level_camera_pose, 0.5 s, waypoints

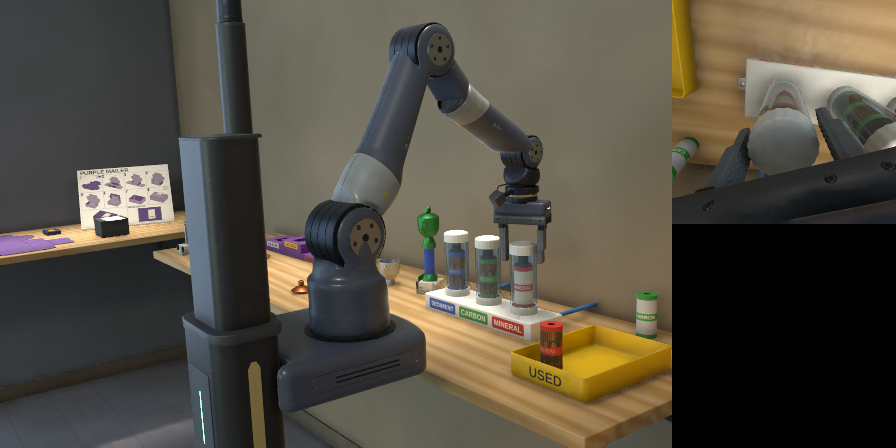R 382 339 1496, 0 100 1, -84 0 55, 67. Base. Camera 503, -1 16 99, 100 5 0
R595585624500600501416500555067 B500500500

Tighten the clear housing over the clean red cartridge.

R596585624500600501411501455067
